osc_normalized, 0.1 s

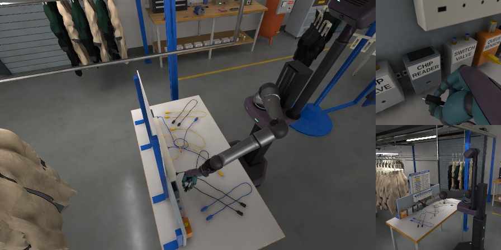R 719 305 59, 43 44 -79, 71 -70 0, 4, tips 16 34 124, 16 60 125, 6 44 65, -10 42 57, -21 41 52. Base. Camera 863 679 1087, -23 -61 -76, -94 34 1

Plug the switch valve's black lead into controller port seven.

[-0.041, -0.125, 0.100, -0.001, 0.001, -0.081, 1.00, 0.000, 0.013, -0.006, 0.000, -0.006, -0.006, 0.000, 0.000, 0.000, 0.000, 0.000, 0.000, -0.002, 0.000, -0.006, 0.000, 0.000, 0.000]
